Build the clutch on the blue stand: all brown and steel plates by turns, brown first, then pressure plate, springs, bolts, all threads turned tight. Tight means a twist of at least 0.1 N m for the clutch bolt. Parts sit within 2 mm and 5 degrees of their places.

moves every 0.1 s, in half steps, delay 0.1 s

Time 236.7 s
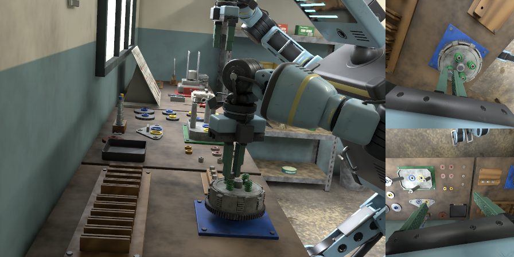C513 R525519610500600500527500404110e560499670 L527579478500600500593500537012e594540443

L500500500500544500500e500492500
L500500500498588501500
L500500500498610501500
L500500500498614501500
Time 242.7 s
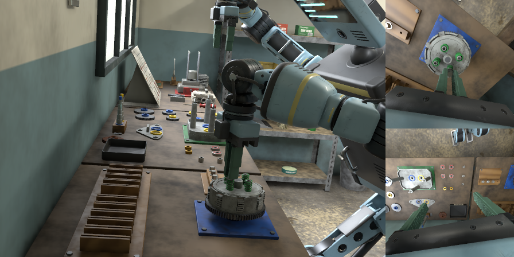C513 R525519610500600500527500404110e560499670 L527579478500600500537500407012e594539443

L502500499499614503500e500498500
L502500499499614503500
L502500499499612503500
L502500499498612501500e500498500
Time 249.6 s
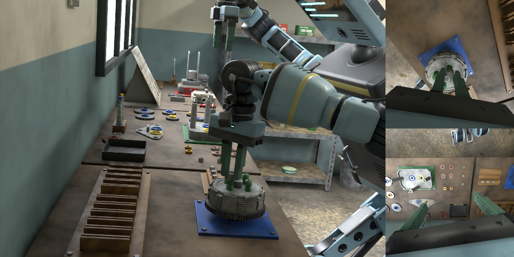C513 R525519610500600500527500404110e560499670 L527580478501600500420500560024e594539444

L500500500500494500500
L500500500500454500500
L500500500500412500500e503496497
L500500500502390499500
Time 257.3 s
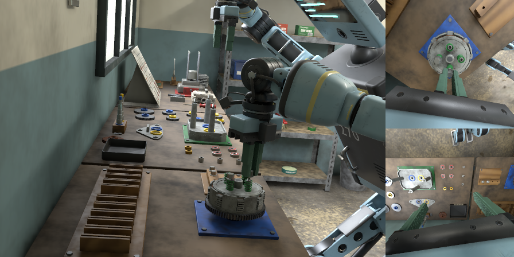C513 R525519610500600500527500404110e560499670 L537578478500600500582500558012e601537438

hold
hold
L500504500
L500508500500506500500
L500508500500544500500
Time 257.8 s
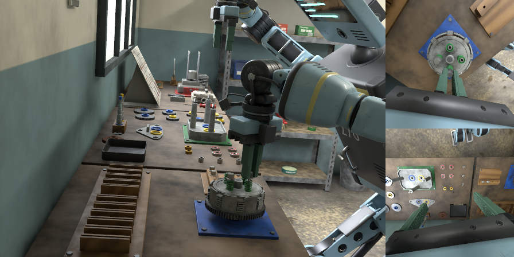C513 R525519610500600500527500404110e560499670 L536579478500600500582500558012e601537438

L502504499500586500500e500498500
L502504499498608501500
L502504499499612503500
L502504499499610503500
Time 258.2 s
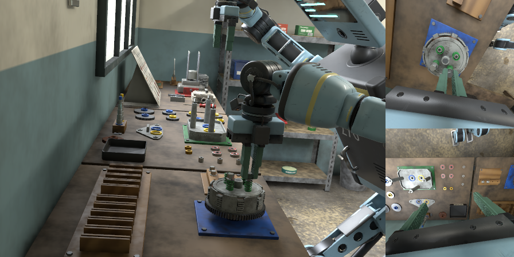C513 R525519610500600500527500404110e560499670 L536579478500600500600500510012e601537438

L500504500498610501500e500500500
L500504500498612501500
L500504500499612503500
L502504499499612503500e500500500
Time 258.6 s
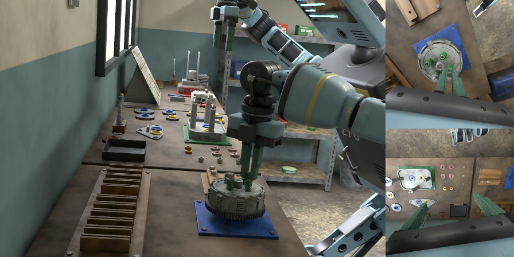C513 R525519610500600500527500404110e560499670 L536579479500600500576500435012e601538438

L502504499499612503500
L500504500499612503500
L500504500499612503500e500502500
L500504500499612503500
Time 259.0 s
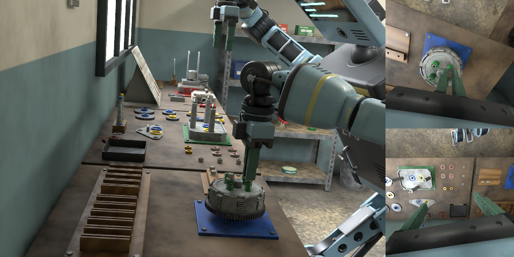C513 R525519611500600500527500404110e560499670 L536579479500600500504500400012e601538438

L500504500499610503500
L500504500498610501500e500500500
L500504500498612501500
L500504500499612503500
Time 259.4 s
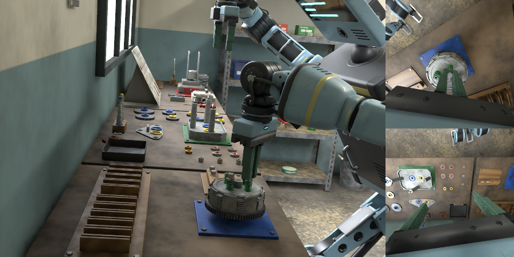C513 R525519610500600500527500404110e560499670 L536579479500600500439500421012e601538438

L500504500499612503500
L500504500499612503500e503498497
L500504500499610503500
L500504500499610503500
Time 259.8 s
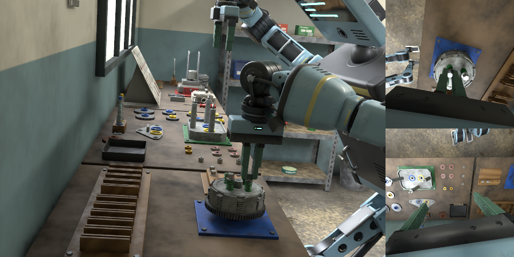C513 R525519610500600500527500404110e560499670 L536579479500600501400500501012e600539438

L500504500499604503500
L500504500499566503500
L500504500499526503500
hold
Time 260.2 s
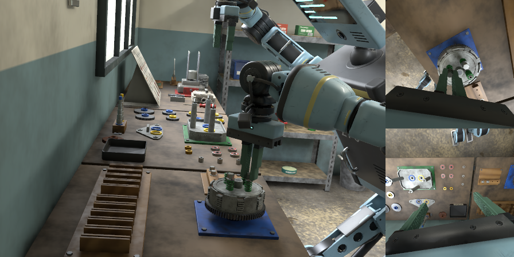C513 R525519610500600500527500404110e560500669 L536579479501600500423500563012e600539438

hold
L500498500501498502512e504492498
L500494500500490500500
L500494500500452500500
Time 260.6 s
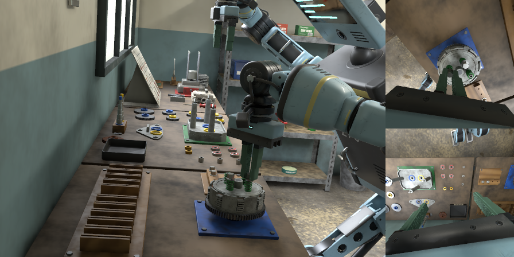C513 R525519610500600500527500404110e560499669 L536579479501600500424500565019e600539438

L500500500500412500500
L500500500502392499500e500498500
L500500500502388499500
L500498500502388499500
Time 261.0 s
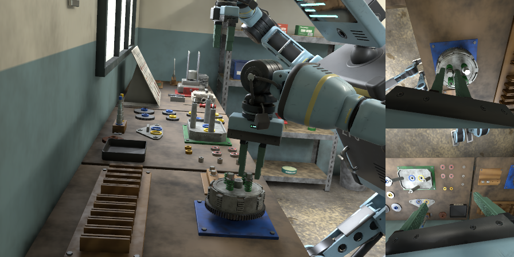C513 R525519610500600500527500404110e560499670 L537579479500600500401500516024e601538438

L500500500501388497500e500496500
L500500500501388497500
L500500500501390497500
L500500500502390499500
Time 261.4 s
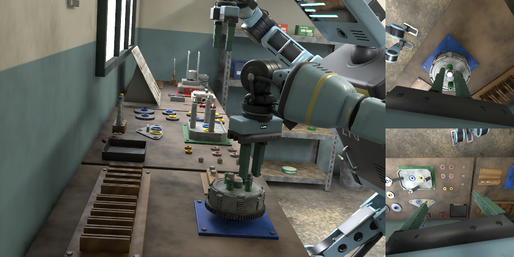C513 R525519610500600500527500404110e560499670 L536579479500600500421500438024e601538438

L500500500502388499500e500492500
L500500500501388497500
L500500500501388497500
L500500500502388499500
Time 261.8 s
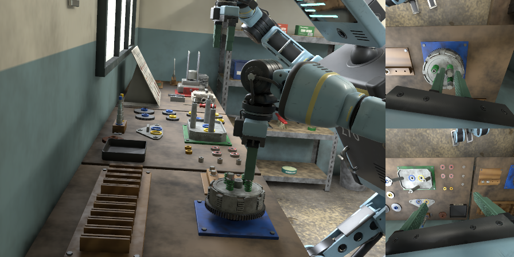C513 R525519610500600500527500404110e560499670 L536579479500600500481500402024e601537438

L500500500502388499500e500494500
L500500500501388497500
L500500500501388497500
L500500500502388499500
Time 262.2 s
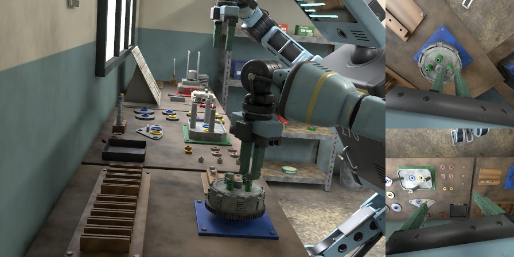C513 R525519610500600500527500404110e560499670 L536579479500600500567500426024e601537438

L500500500502390499500
L500500500501390497500e502494499
L500500500501396497476
L500500500500430500500
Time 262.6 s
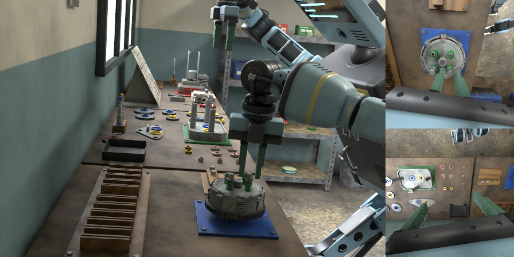C513 R525519610500600500527500404110e560499670 L537579479500600501600500499024e601537438

L500500500500468500500
L502500499500488500500
L502500499500502500500
L500500500500544500500
